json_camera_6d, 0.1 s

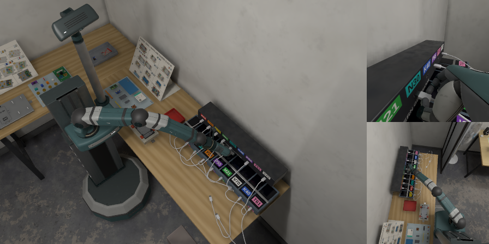R 280 168 1804, 50 8 86, 67 60 -44, 5, tips 19 33 107, 19 59 108, 6 46 62. Base. Camera 1703, -3 -57 -82
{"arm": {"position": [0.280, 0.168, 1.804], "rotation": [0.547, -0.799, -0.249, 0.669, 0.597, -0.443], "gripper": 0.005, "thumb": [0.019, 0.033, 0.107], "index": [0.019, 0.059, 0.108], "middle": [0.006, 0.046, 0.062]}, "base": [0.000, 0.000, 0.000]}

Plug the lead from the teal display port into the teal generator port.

{"arm": {"position": [0.280, 0.166, 1.804], "rotation": [0.547, -0.800, -0.249, 0.670, 0.596, -0.443], "gripper": 0.000, "thumb": [0.020, 0.044, 0.100], "index": [0.021, 0.048, 0.102], "middle": [0.006, 0.045, 0.063]}, "base": [0.000, 0.000, 0.000]}
